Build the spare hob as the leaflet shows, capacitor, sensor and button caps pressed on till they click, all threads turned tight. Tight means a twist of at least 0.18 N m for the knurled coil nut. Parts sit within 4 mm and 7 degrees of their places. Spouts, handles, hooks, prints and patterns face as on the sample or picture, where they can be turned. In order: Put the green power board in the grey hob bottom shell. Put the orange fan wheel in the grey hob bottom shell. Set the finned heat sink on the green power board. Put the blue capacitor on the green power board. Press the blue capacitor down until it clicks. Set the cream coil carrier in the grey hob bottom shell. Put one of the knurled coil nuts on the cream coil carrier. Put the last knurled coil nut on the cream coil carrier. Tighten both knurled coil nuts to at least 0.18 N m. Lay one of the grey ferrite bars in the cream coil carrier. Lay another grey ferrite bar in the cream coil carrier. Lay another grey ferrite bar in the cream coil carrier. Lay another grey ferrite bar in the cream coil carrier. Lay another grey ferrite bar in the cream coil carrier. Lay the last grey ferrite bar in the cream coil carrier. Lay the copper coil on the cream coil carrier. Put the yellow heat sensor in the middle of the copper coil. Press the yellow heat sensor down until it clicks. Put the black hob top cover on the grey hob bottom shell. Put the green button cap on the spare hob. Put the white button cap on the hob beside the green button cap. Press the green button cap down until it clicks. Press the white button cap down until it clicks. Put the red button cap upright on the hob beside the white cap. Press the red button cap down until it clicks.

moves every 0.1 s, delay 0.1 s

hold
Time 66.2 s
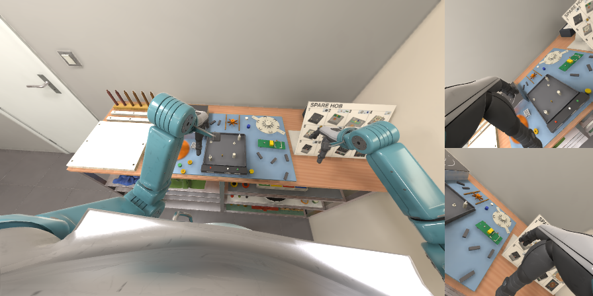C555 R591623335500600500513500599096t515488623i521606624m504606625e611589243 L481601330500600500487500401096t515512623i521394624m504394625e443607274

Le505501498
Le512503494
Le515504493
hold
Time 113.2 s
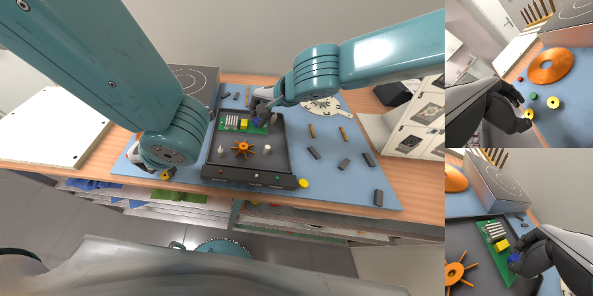C555 R526584334500600500474500596012t515532624i526558626m507559625e591503280 L460585292500600500595500470034t515478625i524428626m507428625e452474276

R500502500t507530487i494481491
R500503500
R500503500
R500504500
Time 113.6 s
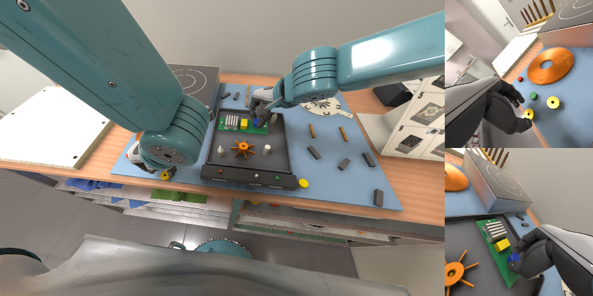C555 R525585334500600500474500596013t517531624i523560626m507559625e591504280 L460585292500600500595500470034t515478625i524428626m507428625e452474276

R500506500t504529488i497480491m499490495
R500508500
R500510500500501500500t503530487i497479491m499490495
R500510500
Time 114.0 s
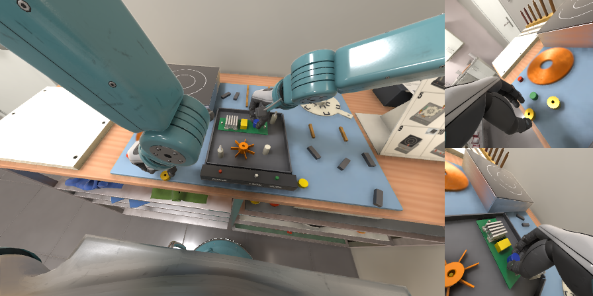C555 R525586335500600501474499596013t518531624i523560626m506558624e591505281 L460585292500600500595500470034t515478625i524428626m507428625e452474276

R500509499t502530487m500490496
hold
hold
R500504499
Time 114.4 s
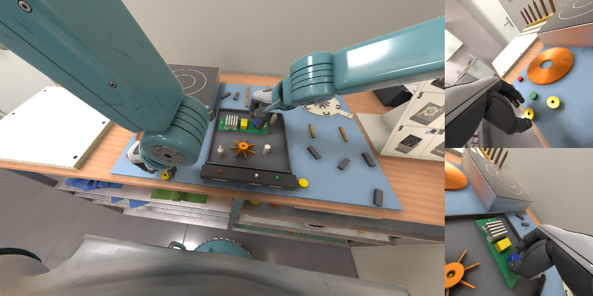C555 R525586335500600501475499597013t518531624i522560625m506558624e591505281 L460585292500600500595500470034t515478625i524428626m507428625e452474276

R500501499t501523492i499484494m500493497
R500500499t500508498i500494498m500497499
R500499499t500499500i499500500m500500499
R500496500t500499500i499501500m500501500
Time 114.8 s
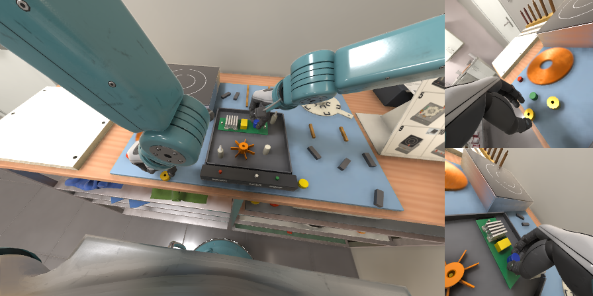C555 R525586334500600500475500597014t517530624i524561626m506559625e591505281 L460585292500600500595500470034t515478625i524428626m507428625e452474276

R500492500t500498500i499502500m500502500
R500489500t500498500i499502500m500502500
R499489501t500495500i499506500m500507500
R498492508t499491499i500511499m500512500
